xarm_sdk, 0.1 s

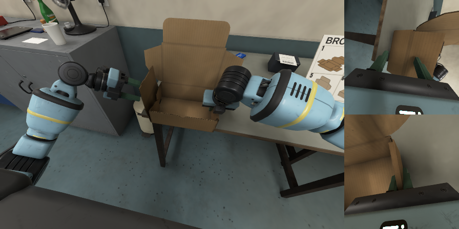R 607 -81 827, 45 1 -89, 2 -100 -1, 9. L 576 213 888, 36 -78 -51, 0 -55 84, 69. Base. Head 11 49. Camera 218 15 1212, 64 13 -76, 20 -98 0
right.set_servo_cartesian([607.4, -80.5, 826.9, -179.7, -26.6, 0.9])
right.set_gripper_position(69)
left.set_servo_cartesian([576.0, 212.7, 887.7, 121.5, -11.1, 18.0])
left.set_gripper_position(536)
base.move(0.0, 0.0, 0.0)
head.move(11.3, 49.4)

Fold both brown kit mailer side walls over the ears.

right.set_servo_cartesian([606.6, -81.6, 822.8, -179.9, -27.0, 1.5])
right.set_gripper_position(41)
left.set_servo_cartesian([576.5, 185.4, 890.6, 121.1, -10.3, 17.6])
left.set_gripper_position(537)
base.move(0.0, -0.1, 0.0)
